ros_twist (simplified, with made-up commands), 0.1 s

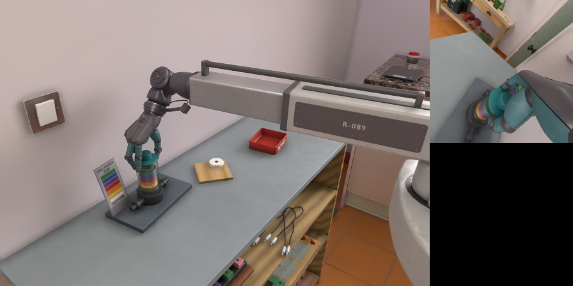R 776 -38 1007, 1 -2 -100, 35 94 -1, 59, tips 15 11 122, 24 86 123, 6 84 123, -8 29 64, -17 31 56. Base. Camera 328 713 1535, 27 -83 -48, -95 -31 -1

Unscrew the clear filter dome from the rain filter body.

twist: {linear: {x: 0.000, y: 0.000, z: 0.000}, angular: {x: -0.04, y: 0.05, z: 0.80}}
gripper: {position: 0.044}
thumb: {thumb_x: -0.010, thumb_y: -0.092, thumb_z: 0.020}
index: {index_x: 0.010, index_y: 0.028, index_z: 0.000}
middle: {middle_x: 0.000, middle_y: 0.048, middle_z: 0.010}
ring: {ring_x: 0.000, ring_y: 0.000, ring_z: 0.000}
little: {little_x: 0.000, little_y: 0.000, little_z: 0.000}
cmd_vel: {linear: {x: 0.000, y: 0.000}, angular: {z: 0.00}}
